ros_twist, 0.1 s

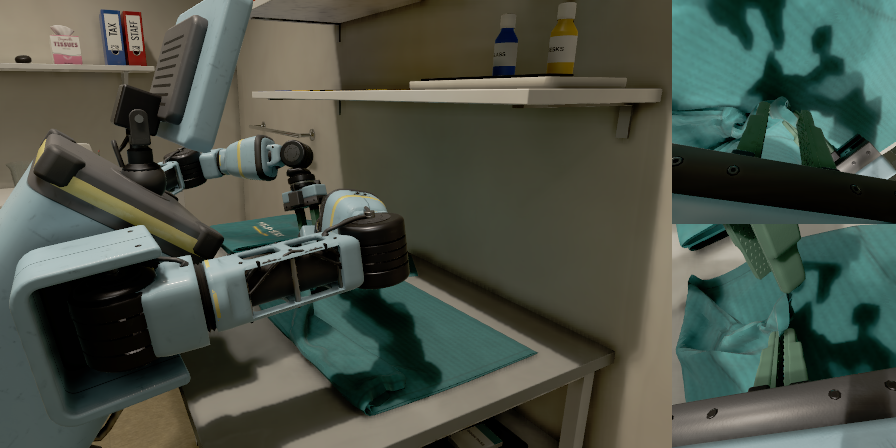R 549 157 848, 8 70 -71, 98 -18 -8, 3. L 569 210 888, 0 -35 -94, 43 -85 32, 30. Base. Camera 55 -799 1236, 48 83 -27, 86 -50 0

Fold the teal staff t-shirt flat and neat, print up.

right_twist: {linear: {x: 0.000, y: 0.000, z: 0.000}, angular: {x: 0.00, y: 0.00, z: 0.00}}
right_gripper: {position: 0.004}
left_twist: {linear: {x: 0.000, y: 0.001, z: -0.018}, angular: {x: -0.12, y: 0.18, z: 0.45}}
left_gripper: {position: 0.030}
cmd_vel: {linear: {x: 0.000, y: 0.000}, angular: {z: 0.00}}
